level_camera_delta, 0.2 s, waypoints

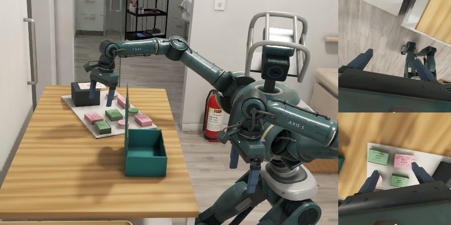R -225 664 1579, -14 99 -10, -79 -5 61, 87. L 244 607 981, 0 100 0, -24 0 97, 110. Base. Camera 1639, 3 40 91, 100 -8 0

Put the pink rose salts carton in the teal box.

R476529515495529499500 L500500500 B500500500
